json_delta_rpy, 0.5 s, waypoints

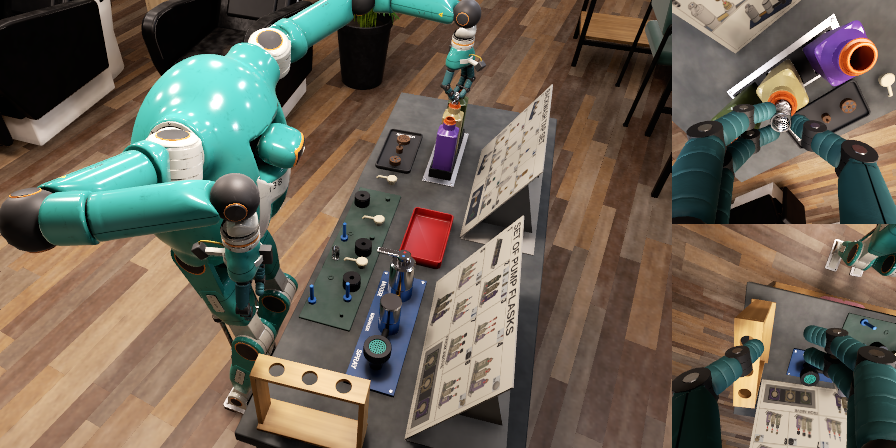R 269 -434 1092, 0 0 -100, -26 97 0, 36, tips 0 -27 145, 12 26 147, -12 26 147. L 482 495 1025, 1 3 -100, -60 -80 -3, 10, tips 0 13 145, 12 -15 146, -12 -11 146. Base. Camera 605 -985 1866, -23 69 -69, 95 31 0

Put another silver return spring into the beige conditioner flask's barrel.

{"right": {"position": {"x": -0.4, "y": 0.5, "z": -0.8}, "grip": 0.28, "thumb": {"thumb_x": 0.0, "thumb_y": 0.1, "thumb_z": 0.0}, "index": {"index_x": 0.0, "index_y": 0.1, "index_z": -0.1}, "middle": {"middle_x": 0.0, "middle_y": -0.7, "middle_z": 0.0}}, "left": {"position": {"x": 0.0, "y": 0.0, "z": -12.0}, "rotation": {"roll": -0.1, "pitch": -0.1, "yaw": 0.0}, "grip": 0.00, "thumb": {"thumb_x": 0.0, "thumb_y": -4.3, "thumb_z": -1.5}, "index": {"index_x": 0.0, "index_y": 4.0, "index_z": -1.2}, "middle": {"middle_x": 0.0, "middle_y": 1.8, "middle_z": -0.8}}, "base": {"forward": -0.1, "left": -0.1, "turn_left": 0.0}}
